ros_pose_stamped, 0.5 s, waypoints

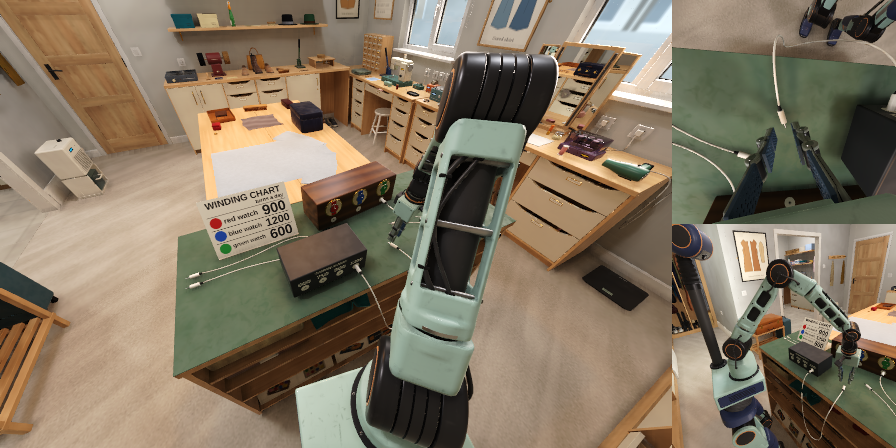R 473 -241 968, 13 8 -99, -49 87 1, 28. Camera -1 113 1558, 69 -19 -70, -27 -96 0
pose: {position: {x: 0.4732, y: -0.2413, z: 0.9679}, orientation: {x: -0.251, y: 0.965, z: 0.023, w: 0.074}}
gripper: {position: 0.0281}

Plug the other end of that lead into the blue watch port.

pose: {position: {x: 0.4670, y: -0.2451, z: 0.9191}, orientation: {x: -0.255, y: 0.963, z: 0.021, w: 0.078}}
